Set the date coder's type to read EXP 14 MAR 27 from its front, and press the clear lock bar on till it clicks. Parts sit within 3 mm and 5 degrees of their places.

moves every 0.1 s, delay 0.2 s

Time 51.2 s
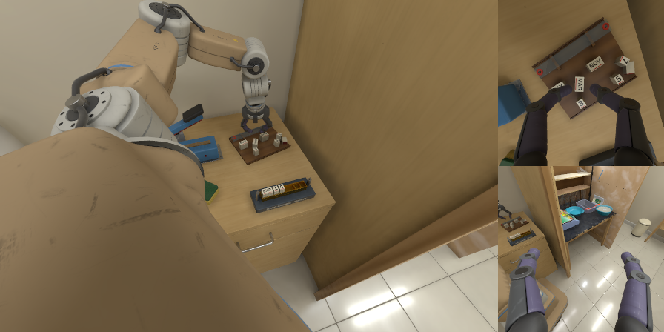C550 R595537178539544581590500457126t500426646i500574647e528545100 L507624400505595532600498493027t500522646i500478647e458533363 E558550

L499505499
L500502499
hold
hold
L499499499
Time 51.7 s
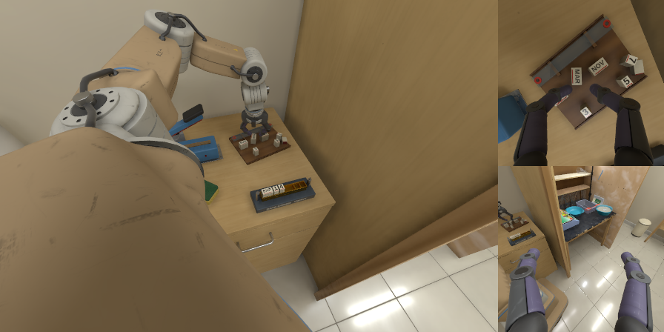C550 R595537178539544581590500457126t500426646i500574647e528545100 L507629401505594533599500488027t500522646i500478647e459537364 E558550

hold
hold
hold
hold
hold
L500498499
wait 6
L498500503501501500500
L496501508
L495502510500501500500
L495502509500501500500
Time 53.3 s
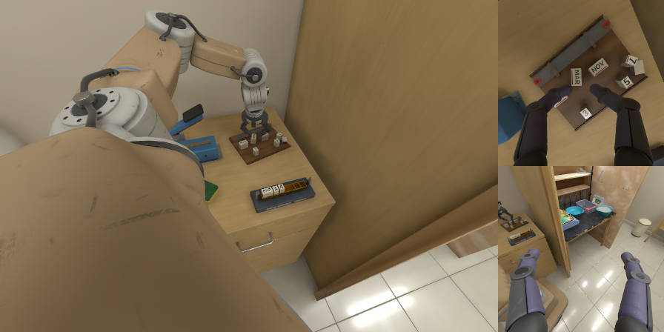C550 R595537178539544581590500457126t500426646i500574647e528545100 L506630402505594534599500487027t500522646i500478647e459537364 E558550

L497507505
L499511502
L500513500
L499512499
L499510499
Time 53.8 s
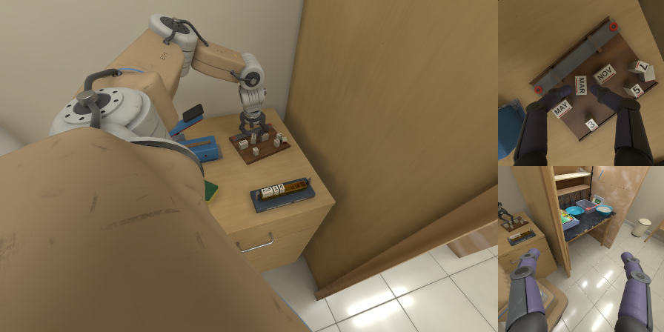C550 R595537178539544581590500457126t500426646i500574647e528545100 L505634406505594534599500486027t500522646i500478647e460539364 E558550

L500508499t500496500i500505500
L500504499
L499501499t500496500i500505500
L499500499t500496500i500505500
Lt500496500i500505500
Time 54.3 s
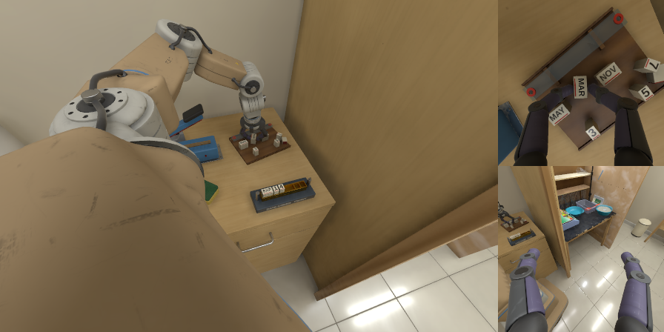C550 R595537178539544581590500457126t500426646i500574647e528545100 L505639406505594534599500486020t500519646i500482647e461541364 E558550

Lt500498499i500504498
Lt500493497i500513495
Lt500487494i500520490
Lt500486494i500521490
L499496499t500486494i500521490
L499486499i500521491
L500475498499498499500
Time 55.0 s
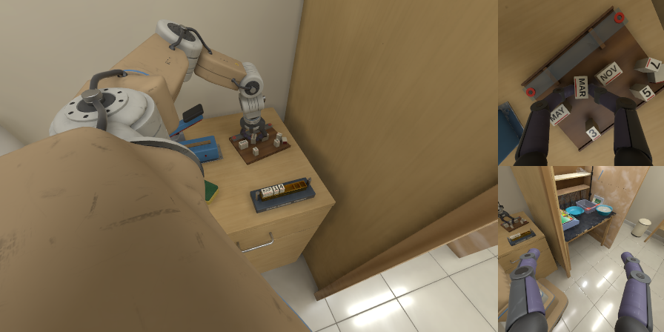C550 R595537178539544581590500457126t500426646i500574647e528545100 L505639406505594534599500486015t500516645i500485646e461541364 E558550

L505465491495488497500
L510460480490475494500
L517466464486463494500
Re500500500 L522476451485456495500e528487500
L527485443486453499500e540482498
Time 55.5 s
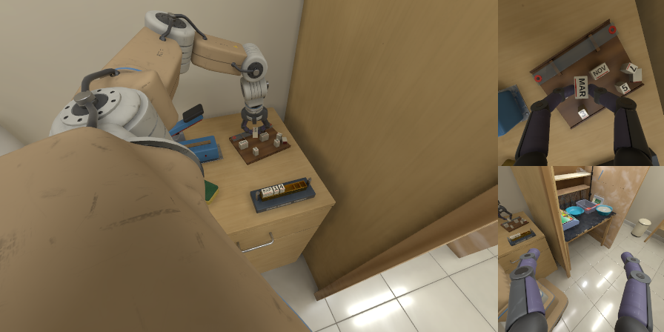C550 R595537178539544581590500457126t500426646i500574647e528545100 L507626402504596528600494504014t500516645i500485646e459536364 E558550

L527490442488454503500e546479495
L528491440491453506500e551480491
L527492440494452508500e554483486
L527494441497452511500e558487480
L527495443500452513500e558489475
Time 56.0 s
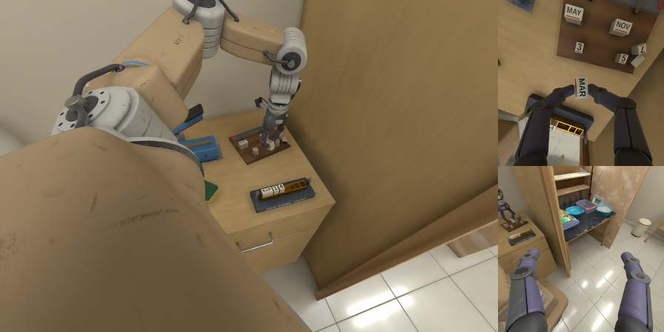C550 R595537178539544581590500457126t500426646i500574647e528544100 L520619373492599506565501576014t500516645i500485646e478527362 E558550

L523499449503455513500e554496472
L520504456505459513500e548501471
L513510471504471510500
L507514484503482506500
L501513494501492503500
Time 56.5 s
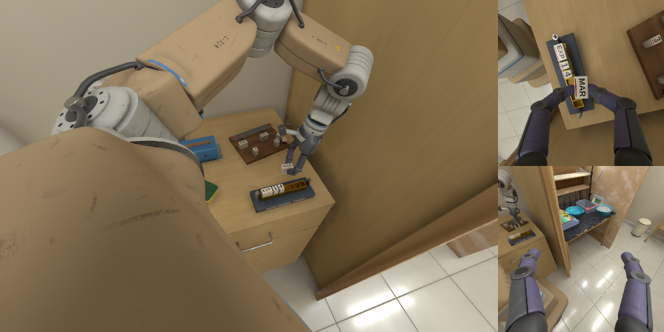C550 R594537178539544581590500457126t500426646i500574647e527544101 L532618346471596493488504599014t500516645i500485646e506523350 E558550

L499509498
L499505500
L499503500500500499500
hold
hold
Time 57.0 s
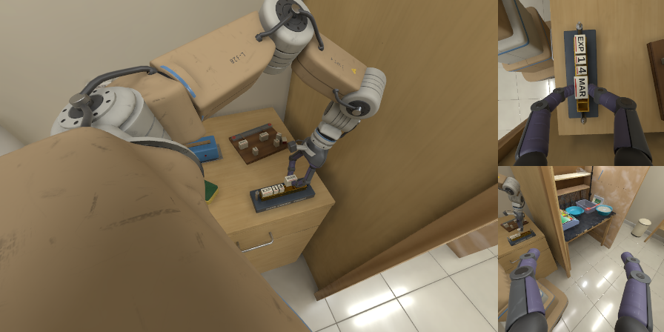C550 R594537177539544581590500457126t500426646i500574647e527544101 L535624342467594490472500596014t500516645i500485646e512529346 E558550

hold
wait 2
L498499501
hold
L498499501
hold
